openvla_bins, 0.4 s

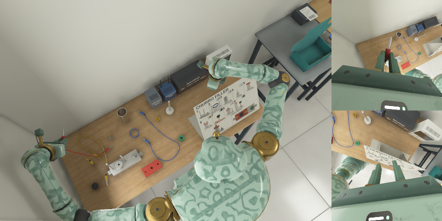R 231 -130 1326, 4 23 97, 36 -91 21, 32. L -445 131 1167, 10 -24 97, 100 1 -10, 12. Base. Camera 1624, -5 -38 -92

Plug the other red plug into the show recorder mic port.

128 128 128 128 128 128 74 127 111 97 145 120 115 0 128 128 128
